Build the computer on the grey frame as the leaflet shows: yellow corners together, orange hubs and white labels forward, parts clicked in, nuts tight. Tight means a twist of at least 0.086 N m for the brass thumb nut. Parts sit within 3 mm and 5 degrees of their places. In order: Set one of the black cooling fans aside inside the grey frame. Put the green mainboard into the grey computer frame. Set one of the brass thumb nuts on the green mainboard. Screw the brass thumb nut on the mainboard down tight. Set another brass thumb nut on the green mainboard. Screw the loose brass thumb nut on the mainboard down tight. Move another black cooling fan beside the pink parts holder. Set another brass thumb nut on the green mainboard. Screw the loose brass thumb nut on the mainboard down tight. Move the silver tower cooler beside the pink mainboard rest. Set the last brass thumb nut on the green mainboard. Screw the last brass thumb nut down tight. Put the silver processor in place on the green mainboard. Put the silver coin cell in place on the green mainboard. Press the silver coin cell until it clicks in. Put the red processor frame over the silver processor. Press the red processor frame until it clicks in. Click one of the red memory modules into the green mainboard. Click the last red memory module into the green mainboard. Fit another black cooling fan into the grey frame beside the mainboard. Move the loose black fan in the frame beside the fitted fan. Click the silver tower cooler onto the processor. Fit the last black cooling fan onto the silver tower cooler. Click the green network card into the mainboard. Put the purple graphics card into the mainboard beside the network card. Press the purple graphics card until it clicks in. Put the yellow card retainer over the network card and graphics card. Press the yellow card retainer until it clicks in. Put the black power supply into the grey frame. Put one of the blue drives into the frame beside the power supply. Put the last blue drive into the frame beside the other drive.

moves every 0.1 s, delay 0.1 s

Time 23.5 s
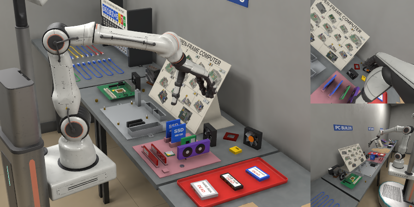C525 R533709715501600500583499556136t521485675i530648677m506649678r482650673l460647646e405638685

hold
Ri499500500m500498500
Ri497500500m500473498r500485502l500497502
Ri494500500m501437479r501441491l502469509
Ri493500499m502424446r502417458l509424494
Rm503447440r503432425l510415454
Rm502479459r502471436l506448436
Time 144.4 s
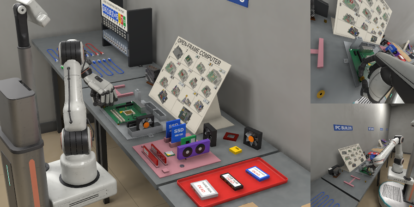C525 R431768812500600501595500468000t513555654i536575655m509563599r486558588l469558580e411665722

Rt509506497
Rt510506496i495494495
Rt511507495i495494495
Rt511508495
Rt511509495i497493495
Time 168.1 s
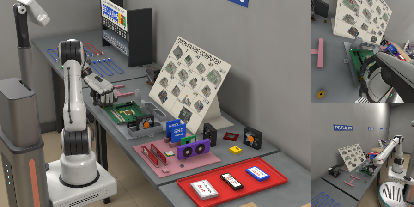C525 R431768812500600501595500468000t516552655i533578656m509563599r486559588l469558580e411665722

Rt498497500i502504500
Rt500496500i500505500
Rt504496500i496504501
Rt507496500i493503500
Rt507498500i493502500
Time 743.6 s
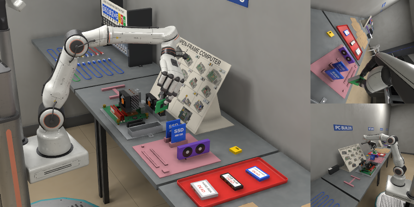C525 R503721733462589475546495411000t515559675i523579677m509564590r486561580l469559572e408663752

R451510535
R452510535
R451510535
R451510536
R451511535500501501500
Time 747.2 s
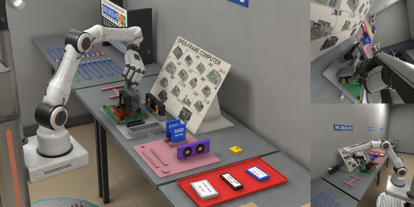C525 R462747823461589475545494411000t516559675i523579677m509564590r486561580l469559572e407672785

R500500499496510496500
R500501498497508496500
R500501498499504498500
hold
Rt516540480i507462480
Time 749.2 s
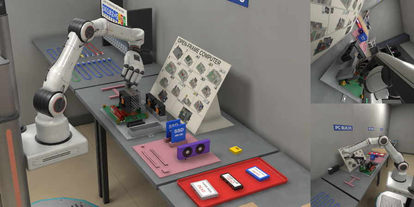C525 R462748823463589475535489407000t516559675i524579677m509564590r486561580l469559572e411661789

Re503485504
Re502487504
R500498499e502490503
Re501492502
Rt517540480
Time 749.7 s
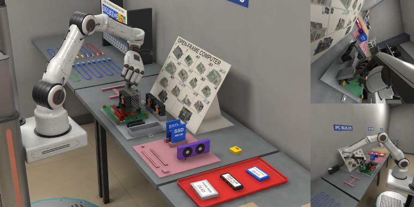C525 R462748823463589475535489407000t516559675i524579677m509564590r486561580l469559572e412653791

hold
R499498498
hold
hold
R500499499
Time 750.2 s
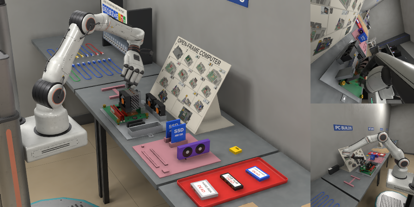C525 R462748823463590476535489407000t517558675i524579677m509564590r486561580l469559572e412652791

hold
R500499500498503499500
R500500500496506498500
R501500501494508498500
R500500500493509497500
R500500500494508498500
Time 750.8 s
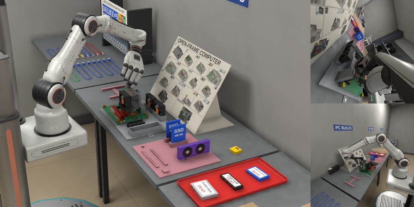C525 R462748823463589473525481405000t517558675i524579677m509564590r486561580l469559572e415655794

R500500500496506499500
R500500499498504499500
hold
hold
hold
R500501499
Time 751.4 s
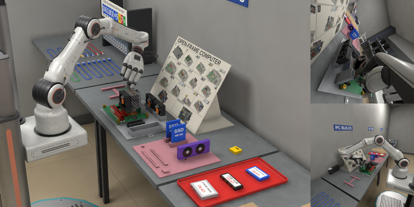C525 R462748823463588471517476404000t517558675i524579677m509564590r486561580l469559572e417659797

R500502498
R499502498
R499502498501500500500
R500502499
R500502498
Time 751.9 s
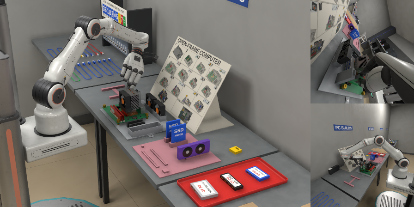C525 R462750823463588471517476404000t517558675i524579677m509564590r486561580l469559572e417659797

R500502498
R500502499
R500503499
R499504499
R499503498
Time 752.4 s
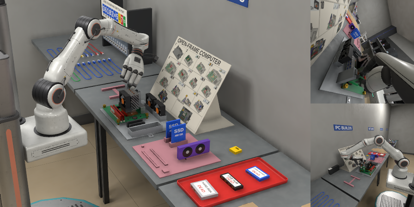C525 R462751823463589472517477404000t517558675i524579677m509564590r486561580l469559572e418660797

R500502498
R500502498
R500503499
R500499499t518540480
hold
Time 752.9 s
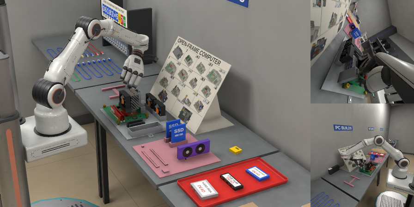C525 R462753823463589472517477404000t517559675i524579677m509564590r486561580l469559573e418660798

hold
R499499498
hold
hold
hold
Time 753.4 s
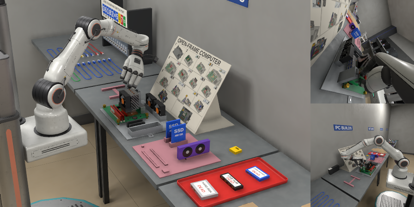C525 R462752823463589472517477404000t517558675i524579677m509564590r486561580l469559572e418660797

R500501498
R500504498
R499506498
R499508498
R499510498t510539481
R498512498
R498513498
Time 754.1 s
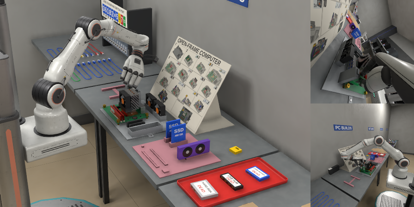C525 R462753823463589472517477404000t515560675i524580677m509564590r486561580l469559572e418661798

R500499499500500500500
hold
hold
hold
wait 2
R500499499
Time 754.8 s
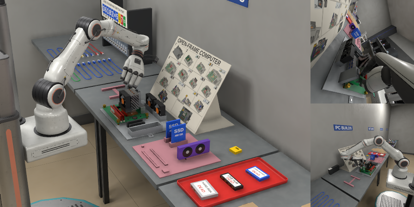C525 R463753824464589472517476404000t515560675i524579677m509564589r486561580l469559572e418661798

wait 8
Rt507524490i504476490
R500500499t501504499i500496499
Rt500499500i499501500r501500500l499500500
Rt500499500i499501500
Rt501499500i500501500
Rt501498500i499502500
Rt503491500i498506499m500498504r499499502l501500502
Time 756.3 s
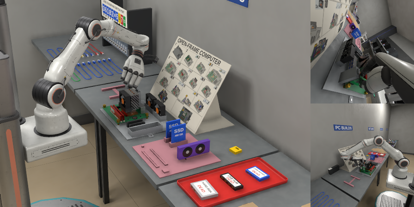C525 R463753824463589472517477404000t514557675i524582678m509564589r487561580l468559572e418661798

Rt506489501i498506500m500497506r500495505l502496505
Rt506492501i499504500m500499510r499497508l501498504
Rt504497501i500500501m500501507r500499506l501498507
Rt502500500i500498500m500500504r500500504
Rm500500503r500500503l501499506
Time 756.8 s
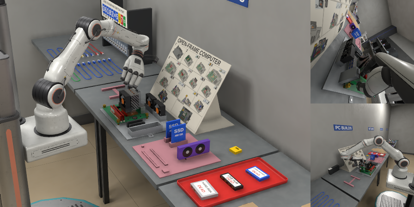C525 R463753824464589472517477404007t521546676i522588678m509562599r486557587l469557578e418661798

Rt500501500m500500503r500500503l501500502
Rm500500503r500500503l501500502
Rm500500503r500500503
R500496499m500500503
R500486499l500500501
R495477496r500500501
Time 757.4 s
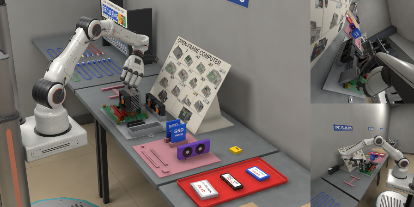C525 R463753824463589472517477404005t521547676i522586678m509561605r486557593l470556584e418661798

R481472489
R471472485
R469476484
R474482486
R482488490
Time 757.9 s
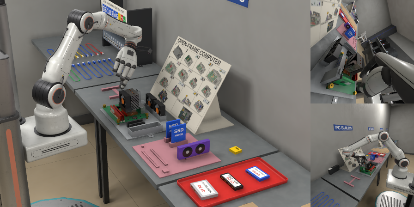C525 R452739819464589473517477404005t521547676i522586678m509561605r486557594l470556585e409649789

R489493493
R495498496
hold
hold
hold
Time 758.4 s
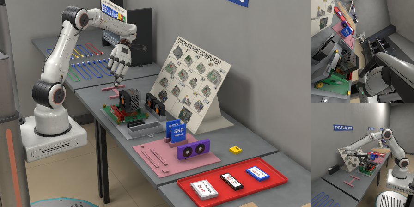C525 R447736816464589472517477404005t521547676i522586678m509561605r486557594l470556585e406646786

Rt500499501i499502501
Rt500489502i500515503m499501511
Rt500468504i503534504m498511539
Rt500451501i507547501m496548564
Rt500452496i509540497m500578555
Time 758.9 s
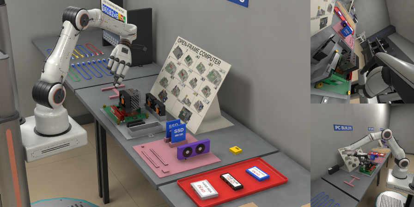C525 R447736816463589472517477404044t521525680i524613682m507566635r486557594l470556585e406646786

Rt500469495i508526495m502562529
Rm503536504
Rm502517500
hold
Rm500505500
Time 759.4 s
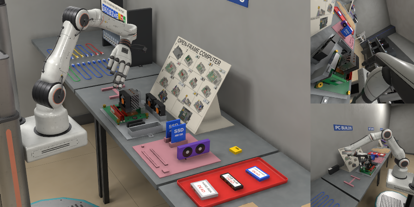C525 R447736816463589472517477404136t521484675i533648677m509647678r486557594l470556585e406646786

hold
R499496498
R499489499
R500483498t500509502i500496501m500496500
R502484495t500515502i500490501m500490500
R504488490501499499500t500515501i501489500m500488500
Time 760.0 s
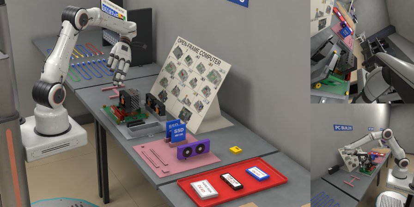C525 R447732816464589472517477404136t521487676i533646678m509648678r486557594l470556585e405645785

R507493485501498498500t500510500i501493499m500488500
R508497482501498497500t500509499i500492499m500488500
R509498481501498497500t500511500i500489500m500488500
R509498481501497497500t500511500i500489500m500488500
R509498480501497497500t500511500i500489500m500488500
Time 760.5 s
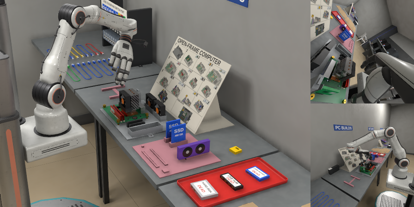C525 R451729809468591473519478404099t521508677i534628678m509628678r486557594l470556585e403641779

R508498481501498497500t500509500i500489500m500488500
R509498481501498497500t500509500i500489500m500488500
R509498481501498497500t500509500i500488500m500488500
R508499481501498497500t500509500i500488500m500488500
R509498482501497497500t500509500i500488500m500488500
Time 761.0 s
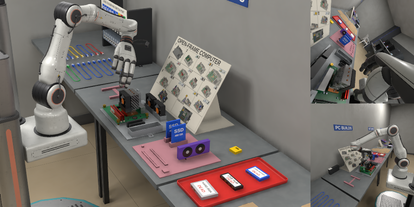C525 R457728799473593474522480405064t521523677i534610678m509608678r486557594l470556585e400637772

R509498482501497497500t500509500i500487500m500488500
R508498481501498497500t500510500i500494500m500495500
R509498481501498497500t500509500i500494500m500496500
R509498481501498497500t501507498i499495499m500495499r500500499l500500499
R509499482501498497500t500501500i500498500m500499500r499500500l501500500
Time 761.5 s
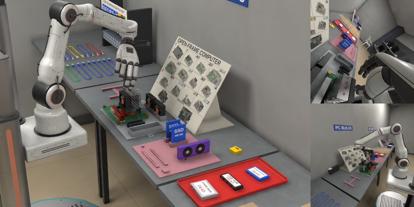C525 R462728789479595476525481405035t521538677i534594678m509594678r486557594l470556585e397635765

R509499482501498497500t500503499i500498499m500499499
R509499481501498497500t501513497i500494498m500495498r500501497l500500497
R509499481501498497500t500499500i500501500m500501500r501500500l500499500
R509500481501498497500t499496501m500502501r500500501l500500501
R509500482501498497500t499493502r500500502
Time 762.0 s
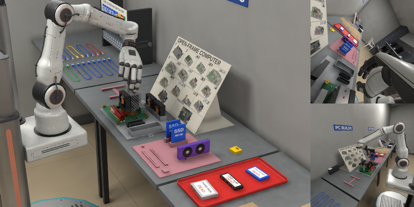C525 R468728779485596478528482406019t522548675i533588677m509589676r486557592l470556583e393633758

R509500482501498497500
R509500482501498497500
R509501482
R509501482501499498500
R509501482501498497500
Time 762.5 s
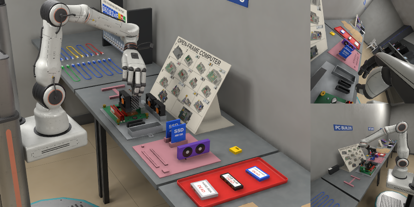C525 R474728769489597479530483406030t521541677i533592678m509592678r486557594l470556585e390631754

R509501482501498497500
R509502482501499497500
R510501482501499497500
R510501482501499497500
R510502482501499497500
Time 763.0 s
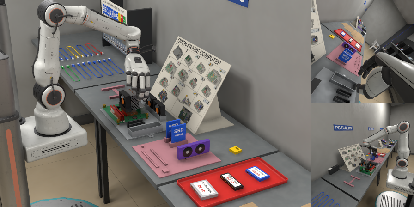C525 R480729760494598482532485407030t521541677i533592678m509592678r486557594l470556585e387631750

R509503482502499497500
R509502482
R510501482501499498500
R510502483501498497500
R509502482501498497500
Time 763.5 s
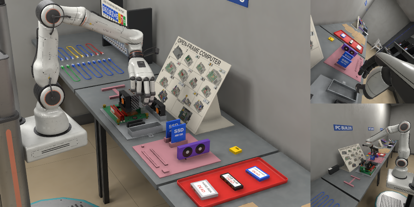C525 R486731751498599485533487407030t521541677i533592678m509592678r486557594l470556585e386630748

R509502482501499497500
R509502482501499497500
R509502482501499497500
R510502483501499497500
R510502483501499497500
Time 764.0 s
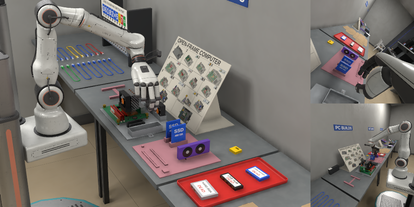C525 R491732741503599488535488407030t521541677i533592678m509592678r486557594l470556585e384630746

R510502482501499498500
R509501482501499498500
R509502483501499497500
R509502483501499497500
R510502483501499497500
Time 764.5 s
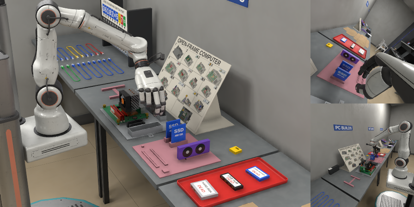C525 R497734731507599491537489408030t521541677i533592678m509592678r486557594l470556585e385630746

R510502482501499497500
R509502482501499497500
R509502482501499497500
R509502483501499498500
R509502483502499498500
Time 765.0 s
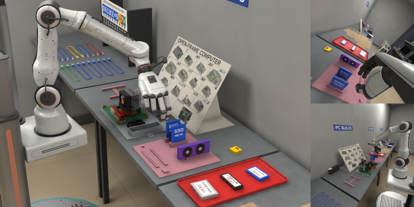C525 R503735722511599494538490408030t521541677i533592678m509592678r486557594l470556585e386630745

R510502482502499497500
R510502483501499497500
R509502483501499497500
R509502482501499497500
R509502483
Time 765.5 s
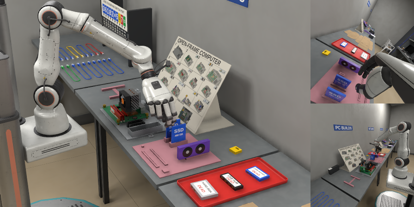C525 R509737712515599498540492409030t521541677i533592678m509592678r486557594l470556585e389631744

R509502483501499498500
R510502483501499497500
R510502482501499497500
R509502483501499497500
R509502482501499497500
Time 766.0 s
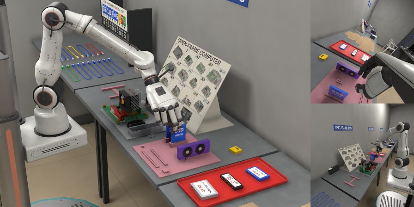C525 R515738703518598501542493410030t521541677i533592678m509592678r486557594l470556585e394631742

R509501483501499497500
R510501483501499497500
R509502483501499498500
R509502484501499498500
R508501485501500497500
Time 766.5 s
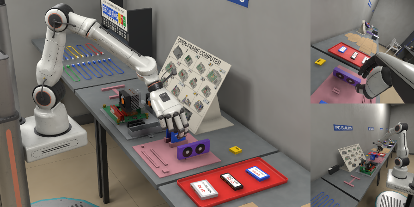C525 R521740694522597505544494410030t521541677i533592678m509592678r486557594l470556585e399633739

R505501489501500498500
R502499495
R500499499
hold
hold
